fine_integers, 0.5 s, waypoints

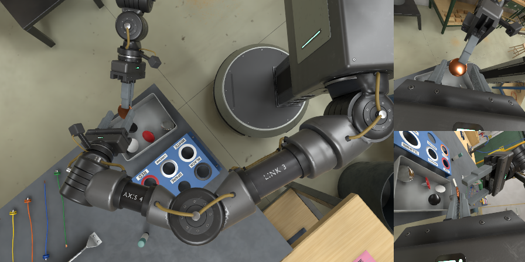R 594 160 175, 22 91 -36, 29 29 91, 4. L 609 193 189, -24 -75 -62, -95 5 30, 58. Camera 402 293 940, 0 -5 -100, -100 7 0
59394,15966,17472,5827,25135,17673,440,60913,19277,18937,16815,-15396,4690,5757

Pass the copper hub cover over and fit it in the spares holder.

59445,15933,17480,5753,25082,17663,0,60594,18330,17640,16475,-15724,4675,5757
